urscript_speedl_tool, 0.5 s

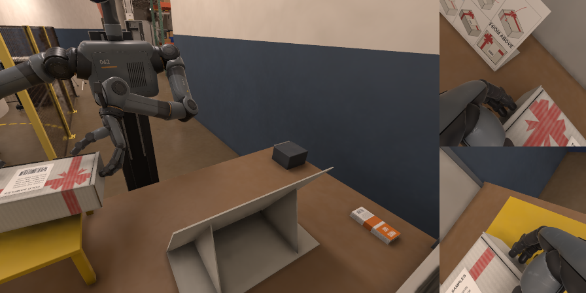R -541 310 364, 88 48 -5, -37 60 -71, 72, tips 17 2 123, 27 89 125, 6 92 124, -17 91 121. L -341 312 451, -56 48 -67, -77 -60 21, 73, tips 17 -2 124, 28 -90 125, 6 -92 125, -17 -91 121. Base. Camera 563, 1 50 87, 100 -2 0

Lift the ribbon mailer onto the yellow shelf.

speedl(in_tool([0.005, 0.122, -0.124, -0.05, 0.04, 0.04]), a=5) # right
rq_move(103) # right
set_thumb([0.000, 0.000, 0.000]) # right
set_index([0.002, 0.002, -0.001]) # right
set_middle([0.000, 0.000, 0.000]) # right
set_ring([0.000, 0.000, 0.000]) # right
speedl(in_tool([0.012, 0.069, 0.159, -0.04, -0.05, 0.03]), a=5) # left
rq_move(101) # left
set_thumb([0.000, 0.000, 0.000]) # left
set_index([0.000, -0.002, 0.000]) # left
set_middle([0.000, 0.000, 0.000]) # left
set_ring([0.000, 0.000, 0.000]) # left
set_base([0.000, 0.000, 0.000])
